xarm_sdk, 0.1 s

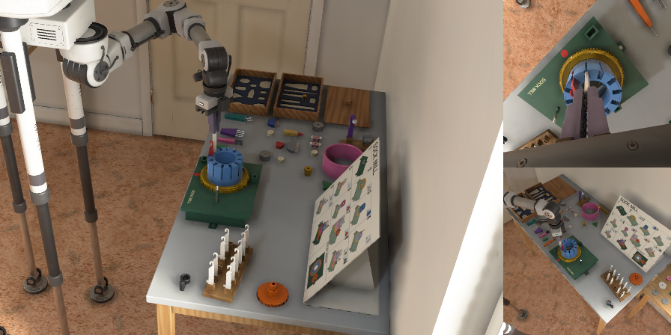R 609 15 212, 1 -1 -100, 49 87 0, 4. Base. Camera 937 -1577 1272, -10 80 -59, 98 17 5
arm.set_servo_cartesian([609.4, 14.8, 211.9, -179.9, 0.7, 150.8])
arm.set_gripper_position(29)
base.move(0.0, 0.0, 0.0)

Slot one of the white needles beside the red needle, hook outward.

arm.set_servo_cartesian([609.4, 14.8, 206.3, -179.9, 0.8, 150.8])
arm.set_gripper_position(0)
base.move(-0.1, 0.0, 0.0)
